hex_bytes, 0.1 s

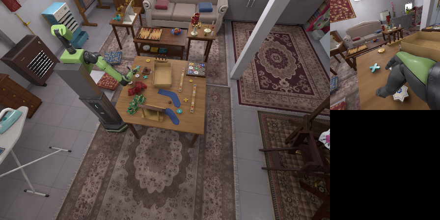R -462 1388 1421, -42 71 56, 81 2 59, 45, tips 15 5 125, 15 88 125, 7 43 74, -10 40 66. Base. Camera 1482, -2 87 49, 100 3 0

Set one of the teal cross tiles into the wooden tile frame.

7148707808117F37FE85C800800800800800800800800800800800800800800800
